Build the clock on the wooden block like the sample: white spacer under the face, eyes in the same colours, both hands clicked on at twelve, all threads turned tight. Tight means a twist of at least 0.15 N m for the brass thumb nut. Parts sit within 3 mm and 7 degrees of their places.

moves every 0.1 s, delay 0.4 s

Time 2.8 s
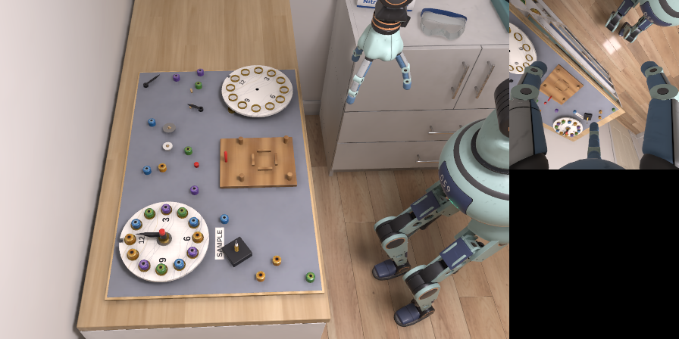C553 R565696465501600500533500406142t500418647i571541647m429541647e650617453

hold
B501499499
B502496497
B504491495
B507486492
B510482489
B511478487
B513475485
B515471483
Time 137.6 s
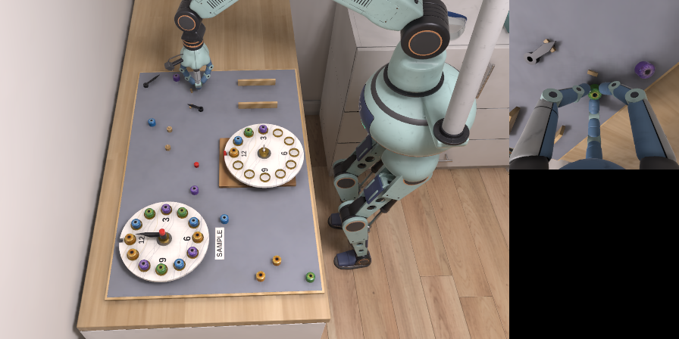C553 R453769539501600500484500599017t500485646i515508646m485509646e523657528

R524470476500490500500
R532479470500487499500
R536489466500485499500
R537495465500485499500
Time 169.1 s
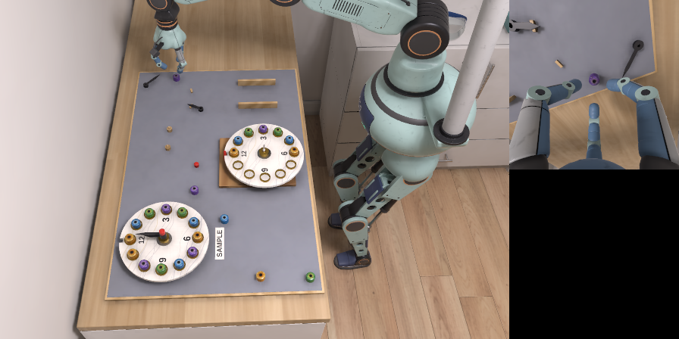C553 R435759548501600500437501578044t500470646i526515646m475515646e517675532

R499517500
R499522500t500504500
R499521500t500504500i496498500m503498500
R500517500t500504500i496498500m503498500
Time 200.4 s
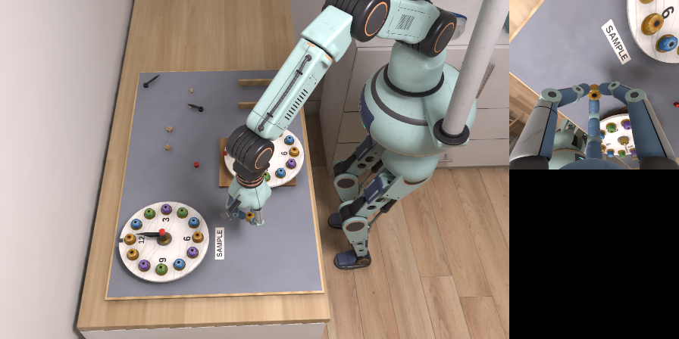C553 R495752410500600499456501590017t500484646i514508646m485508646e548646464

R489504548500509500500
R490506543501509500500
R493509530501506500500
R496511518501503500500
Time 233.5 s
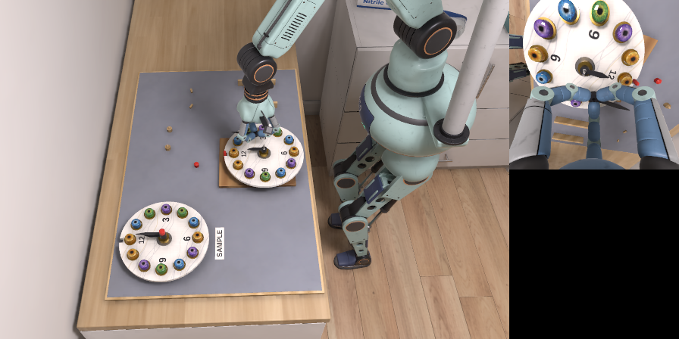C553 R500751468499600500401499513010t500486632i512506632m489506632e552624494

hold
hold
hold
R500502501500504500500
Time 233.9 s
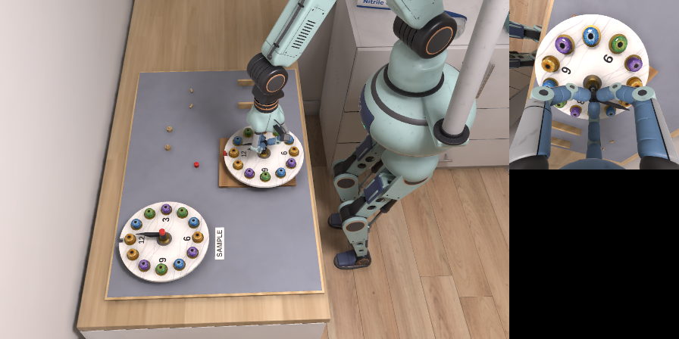C553 R505753463500600500400500496010t500486632i512506632m489506632e554624492

R500504501500507500500
R499505502500509500500
R499505502500509500500i475488475m522487481
R499504503
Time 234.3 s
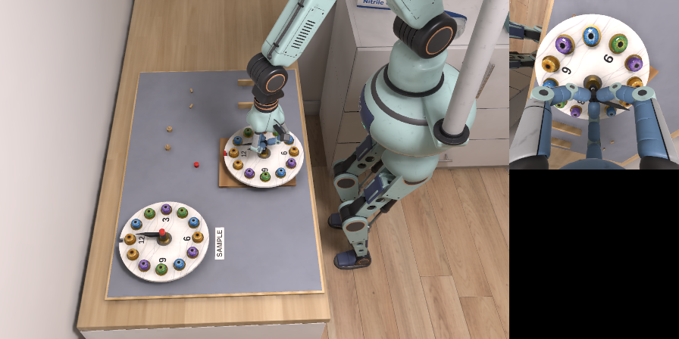C553 R505753463500600499400500497010t500486632i512506632m489506632e554624492

R499504503
R500504501
R500503500
hold
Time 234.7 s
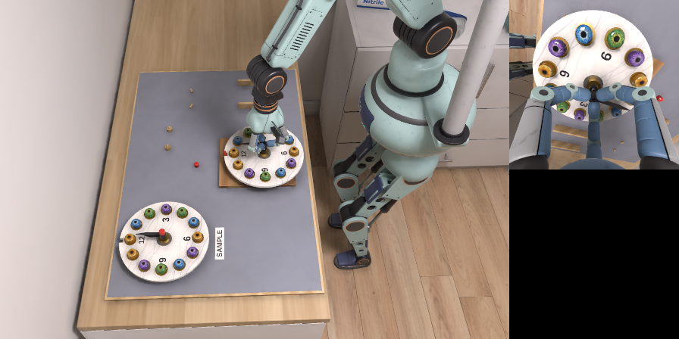C553 R505755464500600500400500510010t500486632i511506632m489506632e552625491

R500501500
hold
hold
hold
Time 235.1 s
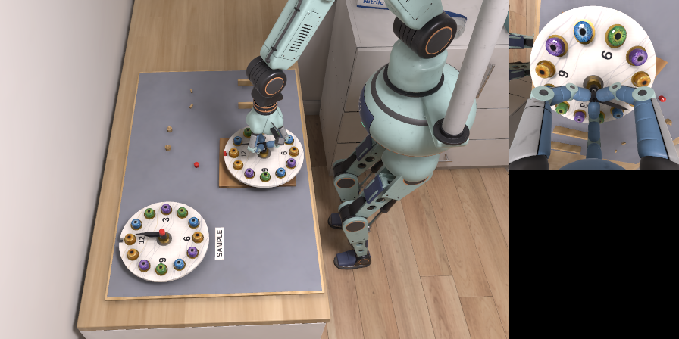C553 R504757465500600500400500510010t500486632i511506632m489506632e552626491

R500505500500501500500
R500509500
R500511500
R500511500
R500512500
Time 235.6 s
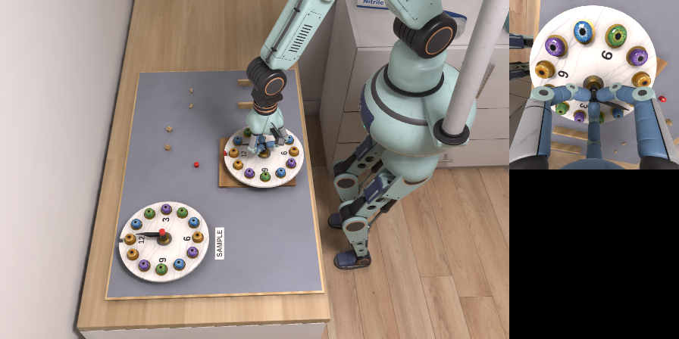C553 R504757465500600500401500510010t500486632i511506632m489506632e551626491

R500515500t500517487i477487478m523487477
hold
hold
Rt500516490i477486481m522488481
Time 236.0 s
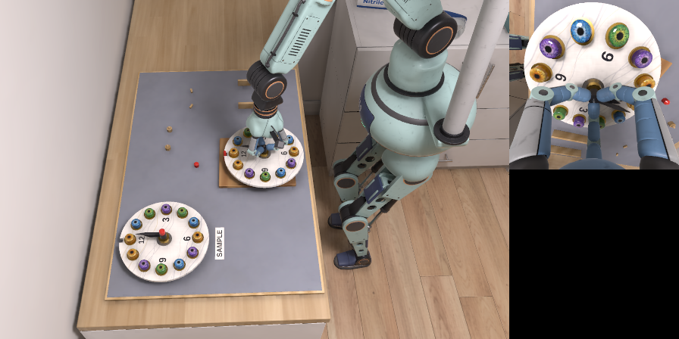C553 R504760465499600499401499511010t500486631i511506631m489506632e550628490

hold
hold
R500505501
R500500501
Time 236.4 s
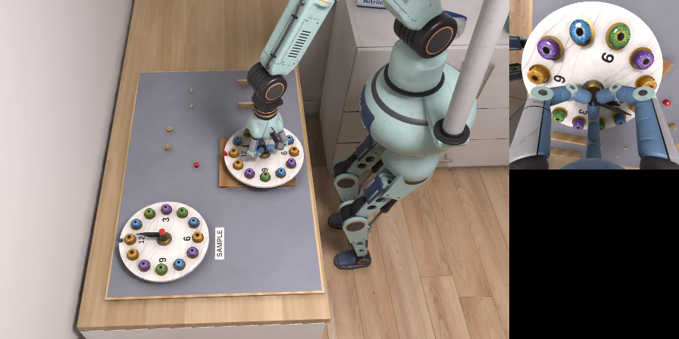C553 R504761464499600499401499511009t500487628i511506629m489505629e549628490

R500497501
R500495501
Rt500516489i477490480m522487480
R500498500
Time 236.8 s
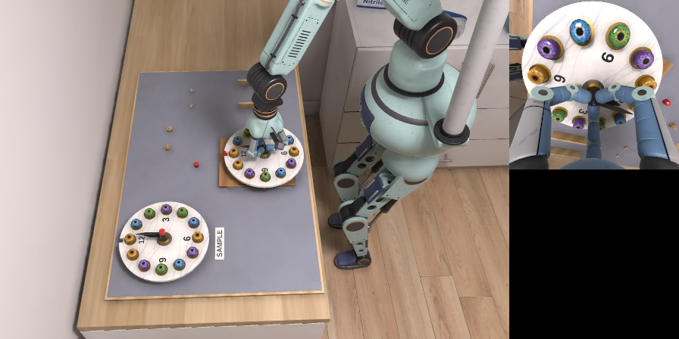C553 R504761464500600500401500511008t500487629i510504629m489505629e549628490

Rt500514490i478492482m519487482
Rt500513491i479492483m519487483
Rt500512492i480493485m517487485
hold
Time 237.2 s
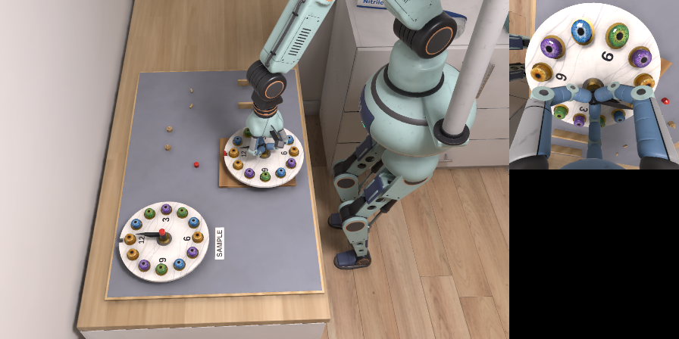C553 R504759465500600500401500511008t500487630i511503630m490507630e550627490

hold
R500502500
R500504500
hold
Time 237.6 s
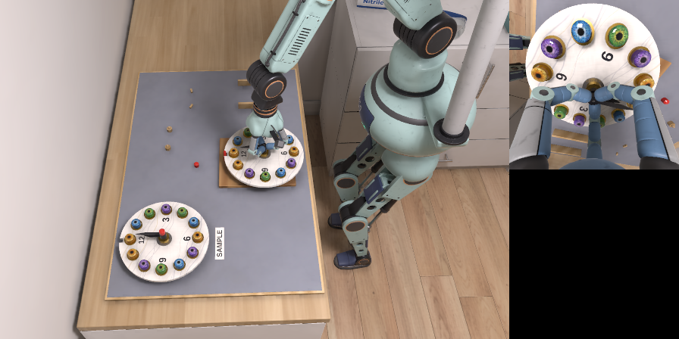C553 R504759465500600500401500511008t500487630i511503631m490507631e550627491

Rt500513491i479493484m518487483
Rt500514490i478493482m519487482
hold
Rt500511493i483493487m516490487
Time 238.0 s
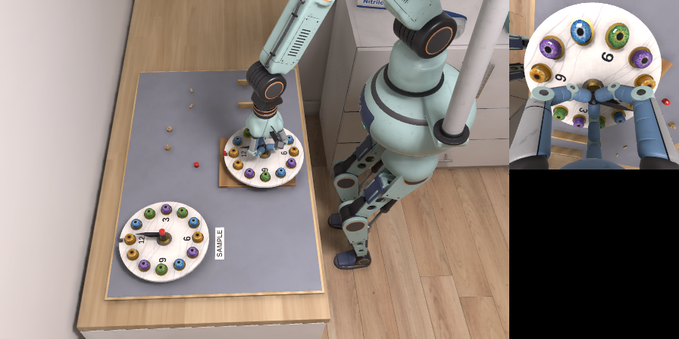C553 R504760464500600500401500511009t500487630i511504631m489506631e550628490

Rt500504498i494497497m506496497
Rt500499500i501500500m499500500
Rt500497500i502501500m498501500
Rt500495499i504502499m496502499
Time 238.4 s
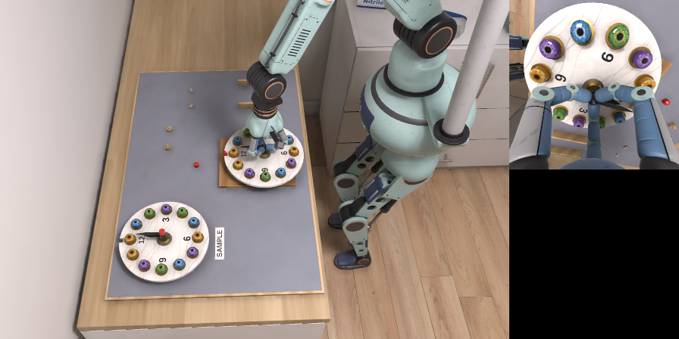C553 R504760464500600500401500511008t500487630i511504631m489506631e550628490

Rm497502500
Rt500498500
Ri502502501m498501501
Rt500499502i502503502m498501501
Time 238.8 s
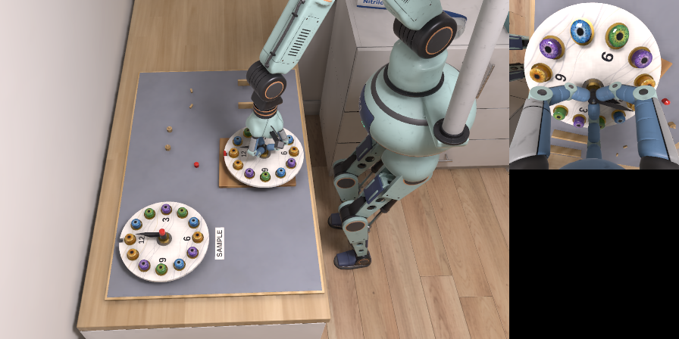C553 R504760465500600500401500511013t500484631i513505631m487507631e550628490

R500499500m498501501
R500497500i501502501
hold
Ri500501500
hold
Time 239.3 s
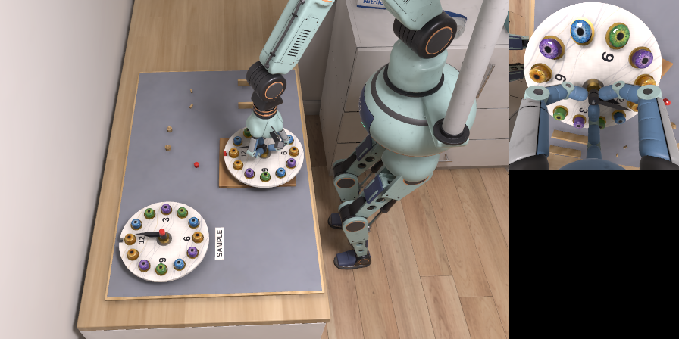C553 R504760465500600500401500511020t500481631i516507631m484509632e550628490

hold
Rt500505500i496498500m504498500
hold
Rt500505500i496498500m504498500
Rt500504500i496498500m504498500
Rt500499500i496498500m504498500
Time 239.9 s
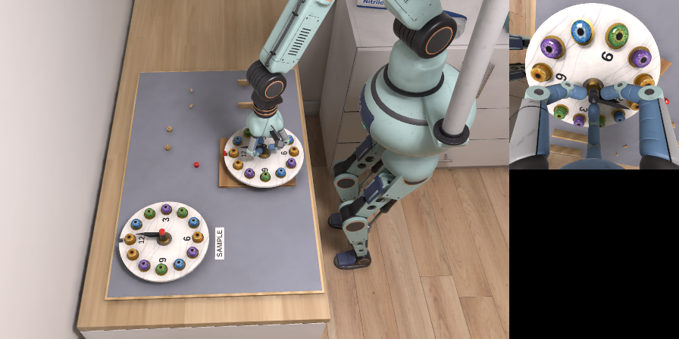C553 R504759465500600500401500511023t500480632i517510632m483509632e550627490

Ri500500499m502499500
Rt500507495i491495493m509495493
Rt500515489i483490484m517490484
Rt500515490i481489484m518490483
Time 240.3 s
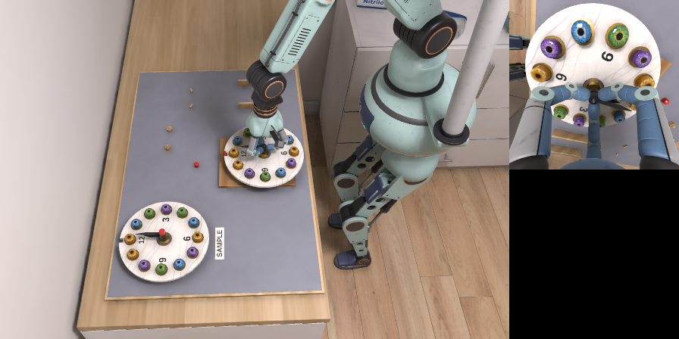C553 R504759465500600500401500511014t500485633i513508633m487507632e550627490

Rt500512492i484491487m516491486
Rt500511493m515491487
Rm515490488
hold
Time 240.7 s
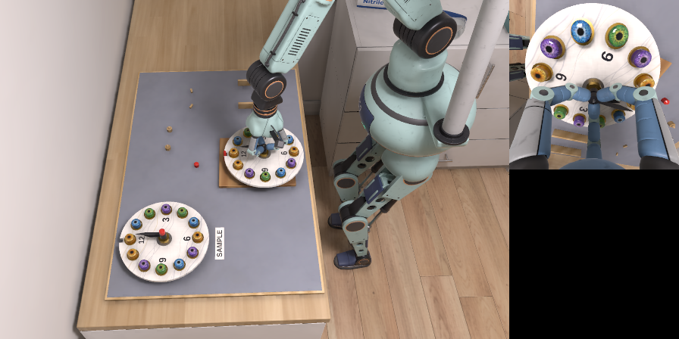C553 R504759465500600500401500511010t500487631i511506631m489506631e550627490

hold
R500503501t500515490i479489482m520488483
R500506500t500516488i478489480m521487481
R500508500t500517487i477488478m522487479
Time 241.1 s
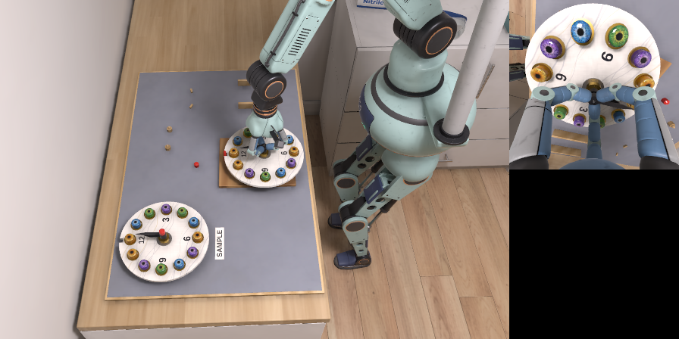C553 R504759464500600500401500511009t500487631i511506631m490507631e550627490

R500510500t500518487i476489478m523486477
R500512500t500519486i474488476m525484475
R500514500t500521484i473486472m527483472
R500514501i473486473
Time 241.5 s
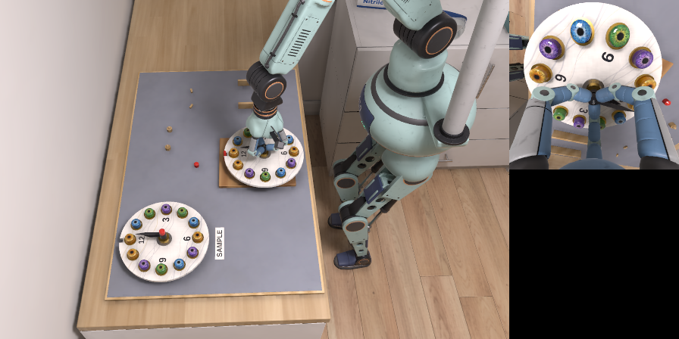C553 R504760464500600500401500511008t500488630i511505630m489507631e549628490

Rt500520486i473486474m527483474
Ri473486475
hold
R499512500
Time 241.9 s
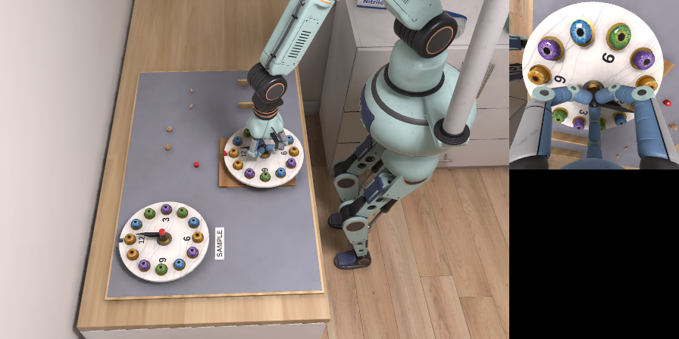C553 R505761464499600499401499511008t500489628i510504628m490507628e549628490

R499506500
R499500501
R499498501
R500496500t500521484i472488473m526482472
hold
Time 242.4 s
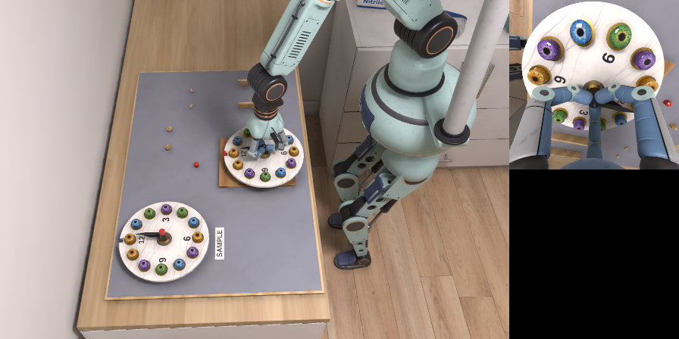C553 R505761464499600500401499511007t500489627i511504627m490507627e549629490

Ri470496474m521477472
Rt500515488i474499476m515473474
Rt500512492i478502479m510470478
hold
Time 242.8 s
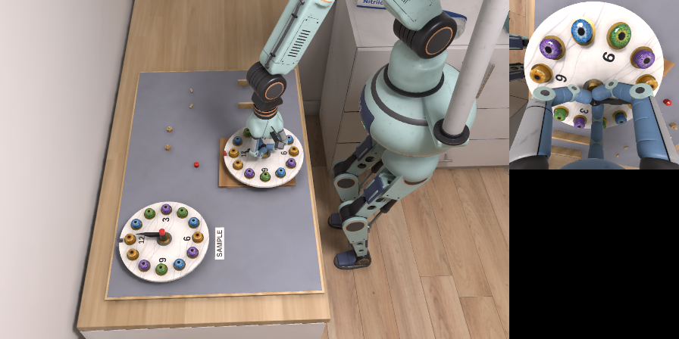C553 R505760465500600500401500511008t500490629i512496628m495511629e550628490

Rm508469478
hold
Rt501512491i478504478m507468477
hold
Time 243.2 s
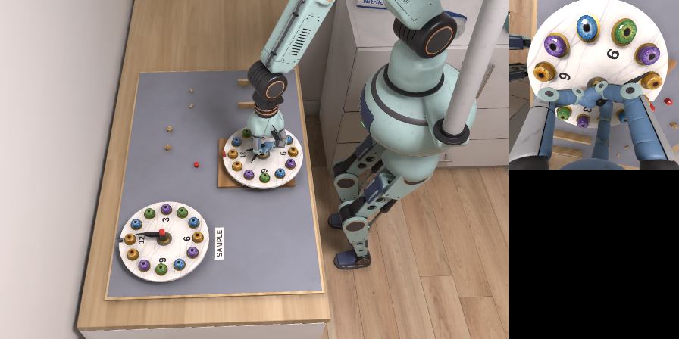C553 R505760465500600500401500511007t500496625i506488625m505516625e550627491

R497499497500501500500t501512491i478505478m506466476
hold
R497502498500501500500
R498504498t501512492i478506478m505465476
hold
Rt501512492i477506477
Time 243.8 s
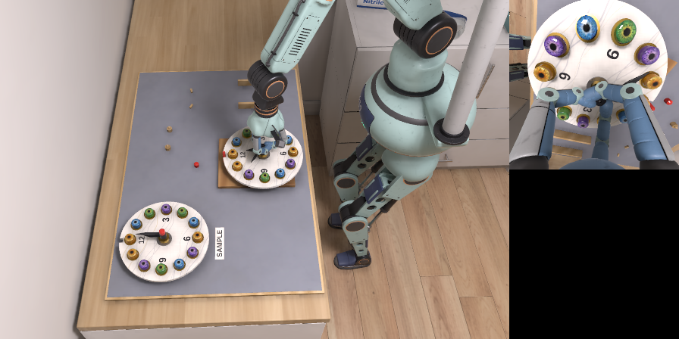C553 R505760465500600499401500511007t500496625i506488625m506516625e550627491

R497501497t501512493
Rt501512492i477506476
Rt501509494i481503481m508471479
R497500497t500503498i493500495m506489493
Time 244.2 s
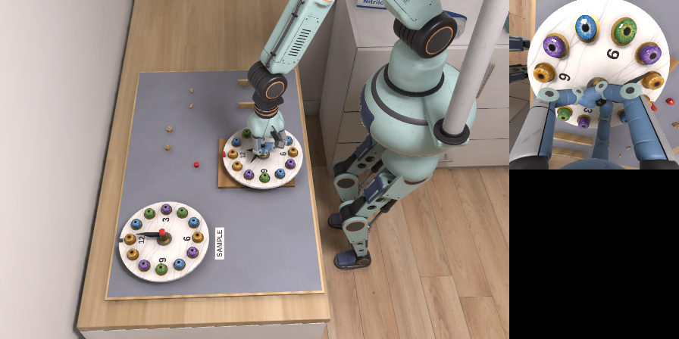C553 R505761465500600499401500512007t500496625i506489625m506516625e549628490

R496499496t500499500i501501500m500501500
R496498496t500497500i502502500m498502500
R497496495t500496500i503504500m495502501
R497495496t500487505i511512503m484501504
R497495497t500484506i509516505m478497506
R498494498t500485506i508514505m480498506
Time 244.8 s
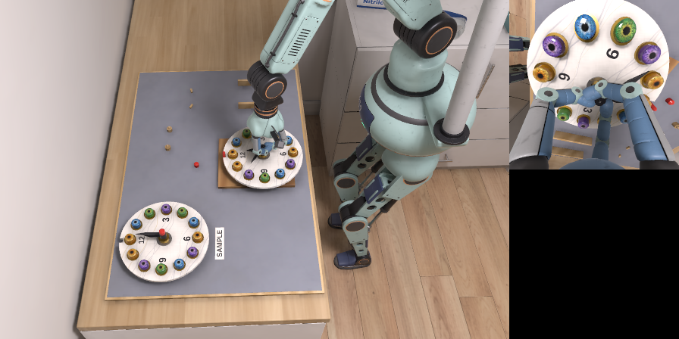C553 R505761465500600499401500512010t500494626i507487626m506517625e549628490

R499493499t500497502i502512503m489494503
R500491500i500508502m497495502
R500490500i499506501
R500489500
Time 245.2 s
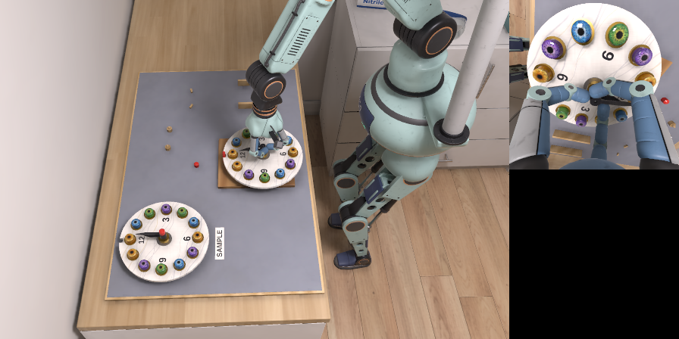C553 R504759464500600499401500512020t500482630i516497629m492517629e550627490

R500488500m500499500
R500490500
R500494500
hold
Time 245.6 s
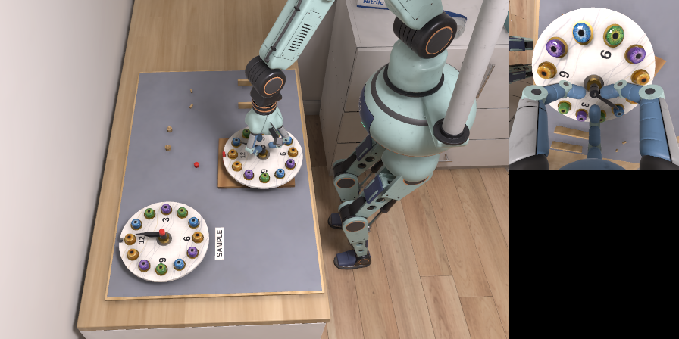C553 R504755464500600499401500512026t500478632i518509632m482512633e552626491

hold
hold
hold
hold
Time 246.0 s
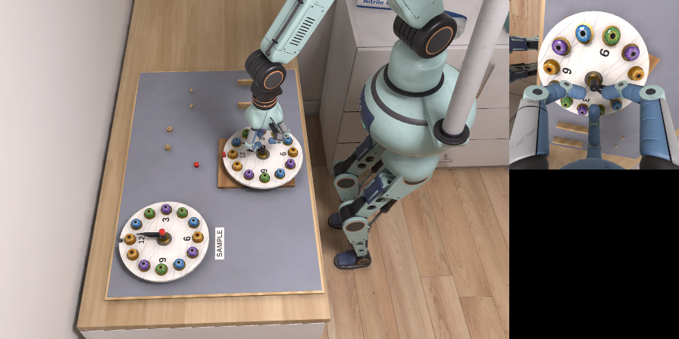C553 R504751464500600499401500512026t500479632i518510632m482511633e554624492

R500503500500504500500
R500506500500508500500
R499509499500510500500
R499511499500509500500
R500512500500506500500
R500511500
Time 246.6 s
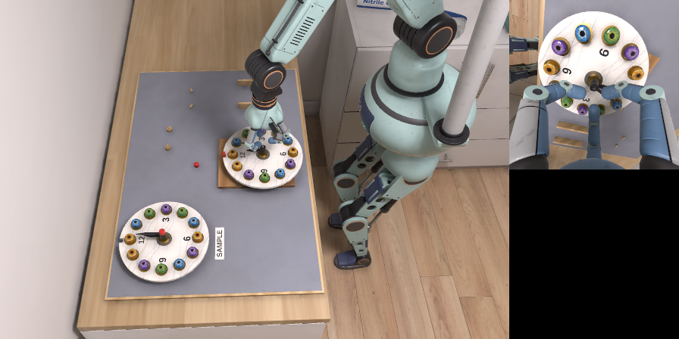C553 R504752464500600499401500514026t500479632i518510632m482511633e554624492

R500507500
hold
hold
hold
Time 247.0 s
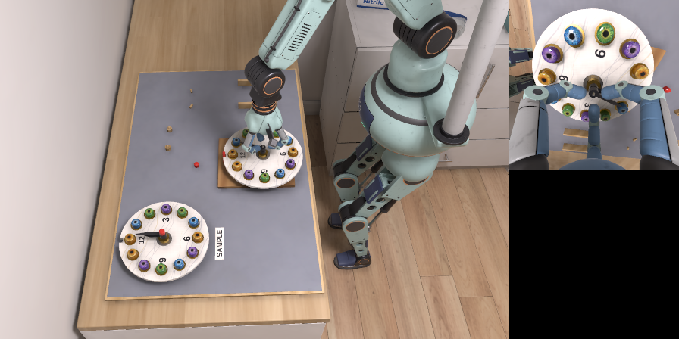C553 R504756464500600500404500527026t500479632i518510632m482511633e551626491

Rt500505500i496498500m504497500
hold
Ri496498500m504497500
Rt500504500i496498500m505498500
Ri496498500m505498500
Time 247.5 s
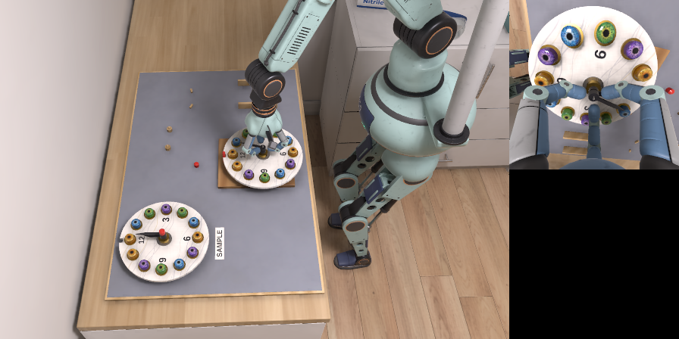C553 R504758464500600499404500527026t500479632i518510632m482511633e551627490

Rt500504500i496498500m505498500
Rt500504500i496498500m505497500
Rt500499500i496498500m500499499
Rt500503498i495497497m505496496
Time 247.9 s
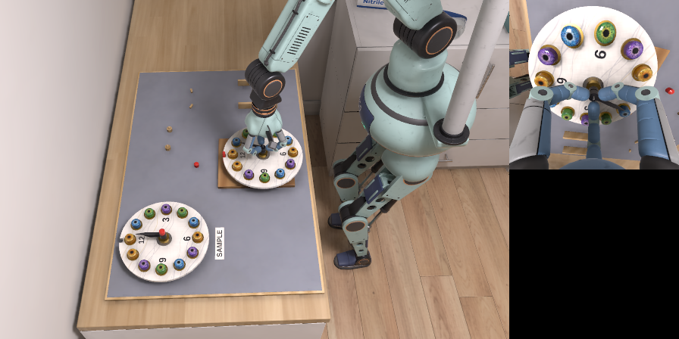C553 R504758464500600499404500527014t500485632i513507632m487507633e551627490

Rt500510492i486492487m514491487
Rt500514489i483490483m519490483
Rt500514490
R500500500500498500500m519490484
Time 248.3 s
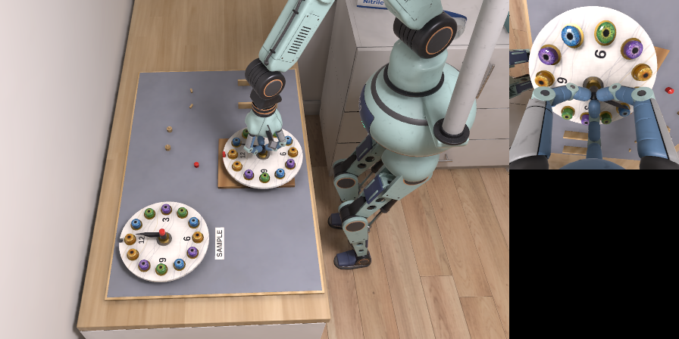C553 R504758464500600499404500527010t500486633i510506633m489506633e551627490

R500500500500494500500
R500500500500488500500
R500500500500483500500
R500500500500482500500
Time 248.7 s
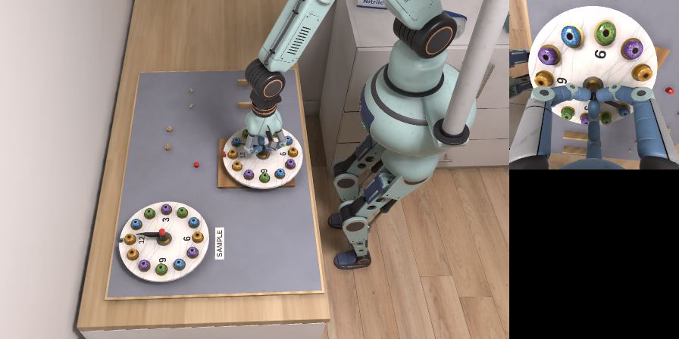C553 R504758464500600499404500527010t500486633i511506633m489506633e551627490

R500500500500486500500
R500500500500492500500
R500500500500496500500
hold
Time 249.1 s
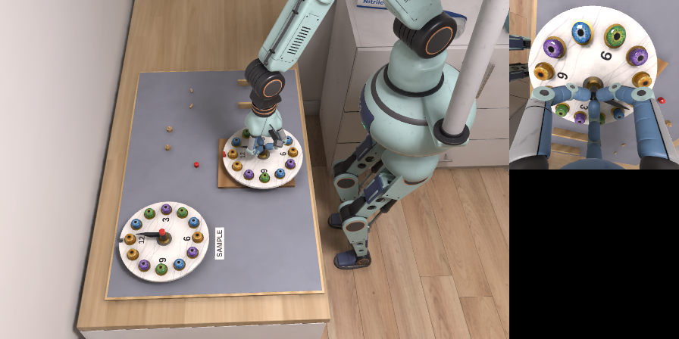C553 R504758464500600499400500507010t500486633i511506633m490506633e551627490

hold
hold
hold
R500500500500506500500
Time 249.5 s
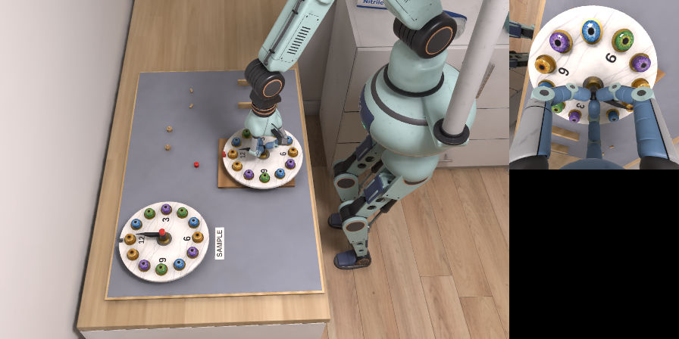C553 R504758464500600499400500495010t500486633i511506633m490506633e551627490

R500500500500510500500
R500500500500507500500
R500501500
R500503500
R500506500
R500509500t500516488i479489480m520488482
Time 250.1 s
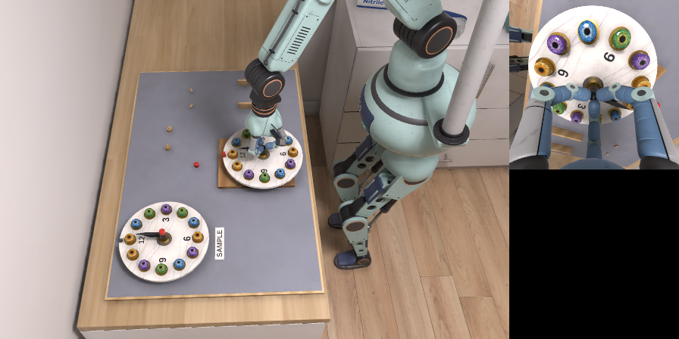C553 R504758464500600499400500503010t500486633i511506633m490506633e551627490

R500512500t500517487i477488478m522487480
R500514499t500519486i476486476m524485476
R500516499
R500516499i476486477
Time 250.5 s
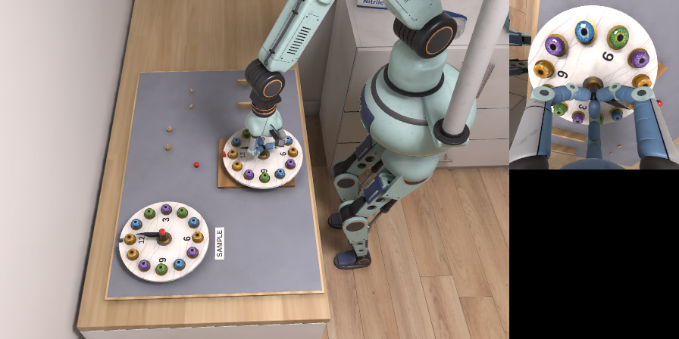C553 R504758464500600499400500505010t500486632i511506633m490507633e550627490

hold
hold
R500511499
R500506499
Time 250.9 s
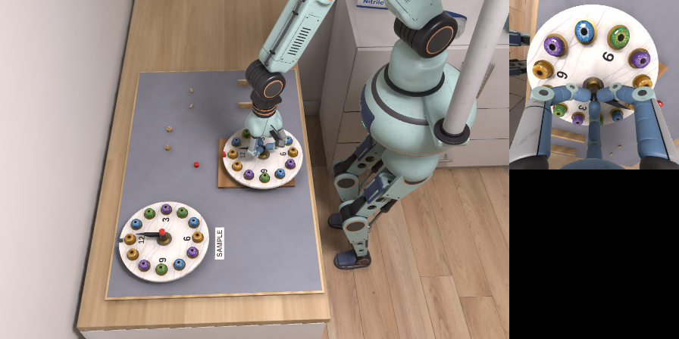C553 R504759464500600499400500505010t500486631i511506632m489507631e550628490

R500502499
R500498499
R500496499
R500495499
hold
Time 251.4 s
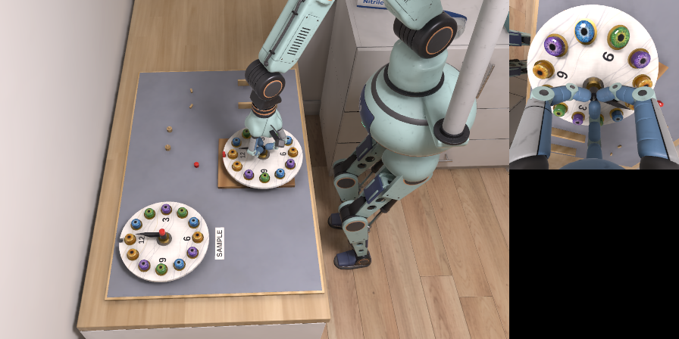C553 R504758464500600499400500505010t500486632i511506632m490507632e550627490

hold
hold
hold
hold
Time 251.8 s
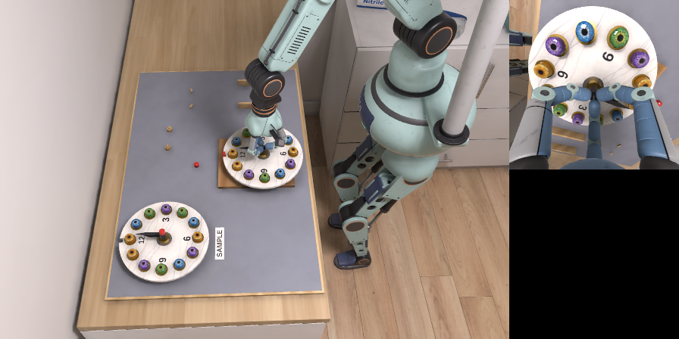C553 R504757463500600499400500505009t500487633i511506633m490507633e551627491

R500500500
R500501500
R500502500
R500502500
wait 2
Rt500510493i486492489m514492489
